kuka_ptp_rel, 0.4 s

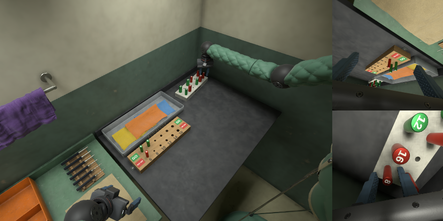R joints 38 27 -15 54 31 -89 41, 898 -532 66, 0 0 -100, 71 71 0, 39. L joints 50 81 -86 117 92 -32 -43, 568 395 186, 23 -53 -82, 92 40 -1, 110. Torso joints 938. Base. Camera 291 411 854, 51 -45 -73, -70 -71 -4

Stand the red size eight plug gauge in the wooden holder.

R: PTP_REL {A1 0.04, A2 -0.09, A3 -0.05, A4 -0.12, A5 -0.05, A6 0.09, A7 0.03}
